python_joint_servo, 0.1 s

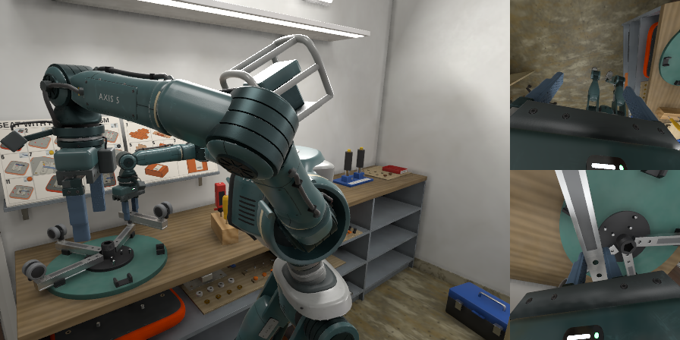R joints 95 71 -97 92 91 -88 -119, 458 -424 950, 0 -1 -100, 64 77 0, 30. L joints 144 38 -120 91 130 -97 44, 431 213 1202, 0 0 -100, 0 -100 0, 110. Torso joints 385. Base. Camera 295 744 1408, -25 -93 -25, -97 26 1
right.servo_j([1.660, 1.232, -1.688, 1.612, 1.591, -1.535, -2.070])
right.gripper.move(0.030)
left.servo_j([2.515, 0.670, -2.099, 1.591, 2.269, -1.697, 0.768])
left.gripper.move(0.110)
torso.move(0.385)
base.move(0.000, 0.000, 0.000)

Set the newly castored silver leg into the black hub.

right.servo_j([1.604, 1.207, -1.697, 1.620, 1.581, -1.479, -2.351])
right.gripper.move(0.000)
